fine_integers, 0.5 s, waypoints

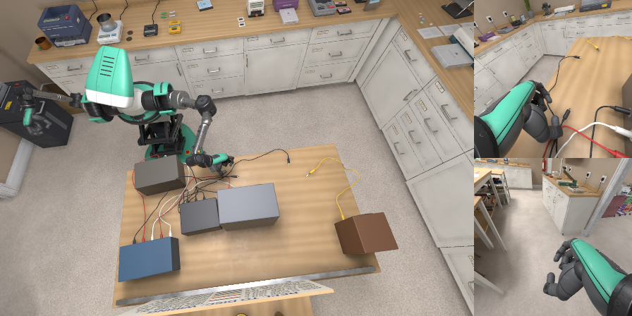R 251 -462 154, 28 39 -88, 82 -57 1, 14, tips 17 26 107, 17 68 107, 6 43 74, -10 40 66, -21 39 60. L 578 533 87, 29 29 -91, 71 -70 0, 17, tips 17 -25 106, 17 -69 107, 6 -44 74, -10 -40 66, -22 -39 60. Base. Camera 1002 589 1110, -43 0 -90, 10 99 -5
25072,-46201,15413,-25194,-13193,-6564,1402,1720,2635,10666,1719,6773,10738,579,4302,7378,-977,3991,6593,-2115,3895,5964,57768,53316,8740,-27002,-11252,-5725,1692,1701,-2464,10645,1698,-6947,10729,641,-4365,7407,-970,-3996,6619,-2152,-3891,5982,0,0,0

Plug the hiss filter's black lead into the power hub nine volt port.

25072,-46211,15402,-25193,-13193,-6563,1378,1725,2629,10668,1686,6807,10744,574,4344,7349,-981,3990,6580,-2091,3887,5969,58171,53870,2800,-25636,-13398,-5905,1670,1678,-2477,10622,1705,-6877,10718,672,-4363,7415,-975,-4033,6603,-2088,-3893,5989,-7,-10,2
